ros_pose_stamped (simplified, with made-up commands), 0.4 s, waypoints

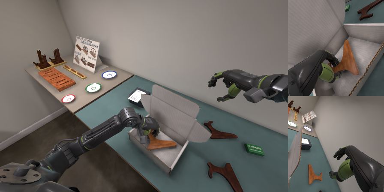R 519 -131 315, 34 22 -91, 78 48 41, 48, tips 15 15 124, 24 78 125, 6 79 125, -10 40 66, -21 39 60. L 414 93 34, -1 1 -100, -70 72 1, 20, tips 15 -28 124, 24 -63 126, 6 -63 125, -10 -43 55, -22 -42 51. Base. Camera 103 27 591, 71 24 -66, 32 -95 0
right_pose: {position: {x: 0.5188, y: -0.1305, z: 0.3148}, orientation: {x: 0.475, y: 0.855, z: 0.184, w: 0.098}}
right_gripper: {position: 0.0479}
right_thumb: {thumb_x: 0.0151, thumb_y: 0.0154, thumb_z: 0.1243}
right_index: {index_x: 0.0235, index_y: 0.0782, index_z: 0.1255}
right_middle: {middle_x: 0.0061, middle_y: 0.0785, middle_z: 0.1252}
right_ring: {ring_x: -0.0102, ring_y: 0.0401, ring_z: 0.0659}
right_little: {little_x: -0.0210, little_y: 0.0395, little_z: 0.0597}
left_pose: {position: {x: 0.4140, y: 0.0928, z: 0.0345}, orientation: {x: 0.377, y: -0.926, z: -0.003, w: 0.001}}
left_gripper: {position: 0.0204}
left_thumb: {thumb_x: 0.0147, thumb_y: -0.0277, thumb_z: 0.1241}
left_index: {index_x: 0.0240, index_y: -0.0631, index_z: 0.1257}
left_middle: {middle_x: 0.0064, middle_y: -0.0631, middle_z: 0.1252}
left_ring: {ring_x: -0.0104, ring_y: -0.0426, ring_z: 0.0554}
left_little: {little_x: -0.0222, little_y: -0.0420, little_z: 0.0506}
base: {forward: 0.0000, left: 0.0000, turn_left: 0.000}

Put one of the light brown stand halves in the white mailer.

right_pose: {position: {x: 0.5189, y: -0.1309, z: 0.3146}, orientation: {x: 0.475, y: 0.855, z: 0.184, w: 0.098}}
right_gripper: {position: 0.0465}
right_thumb: {thumb_x: 0.0151, thumb_y: 0.0168, thumb_z: 0.1243}
right_index: {index_x: 0.0235, index_y: 0.0767, index_z: 0.1255}
right_middle: {middle_x: 0.0061, middle_y: 0.0765, middle_z: 0.1252}
right_ring: {ring_x: -0.0098, ring_y: 0.0402, ring_z: 0.0656}
right_little: {little_x: -0.0206, little_y: 0.0395, little_z: 0.0592}
left_pose: {position: {x: 0.4137, y: 0.0922, z: 0.0180}, orientation: {x: 0.378, y: -0.926, z: -0.002, w: 0.000}}
left_gripper: {position: 0.0054}
left_thumb: {thumb_x: 0.0159, thumb_y: -0.0426, thumb_z: 0.1202}
left_index: {index_x: 0.0228, index_y: -0.0544, index_z: 0.1232}
left_middle: {middle_x: 0.0063, middle_y: -0.0556, middle_z: 0.1224}
left_ring: {ring_x: -0.0106, ring_y: -0.0428, ring_z: 0.0553}
left_little: {little_x: -0.0218, little_y: -0.0419, little_z: 0.0505}
base: {forward: -0.0001, left: 0.0002, turn_left: 0.000}
